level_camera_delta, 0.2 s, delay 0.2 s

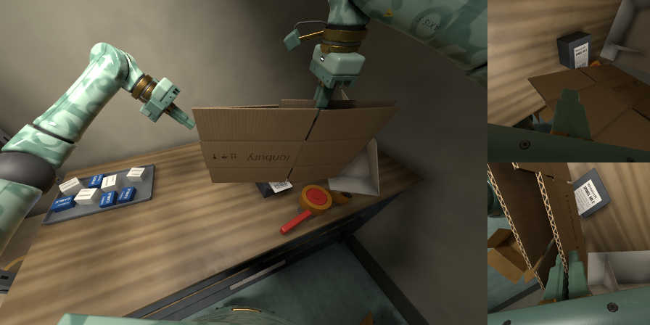R 172 185 354, 0 100 0, -2 0 100, 3. L -163 266 429, 67 74 -1, 74 -67 -2, 0. Base. Head 3 45. Camera 577, 0 71 71, 100 0 0

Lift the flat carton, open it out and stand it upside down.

R498499499500500500497 L498500499500500500500 B489501602
